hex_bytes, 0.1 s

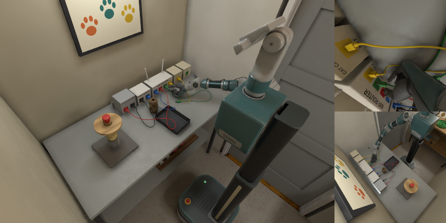R 43 915 1108, -97 0 25, 0 100 2, 9, tips 15 29 124, 15 64 125, 6 43 74, -10 40 66, -21 39 60. Base. Camera 961, 2 73 69, 100 -2 0

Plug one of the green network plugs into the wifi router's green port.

7ED80F80C800800800E6E800800800800800800800800800800800800800800800800800800
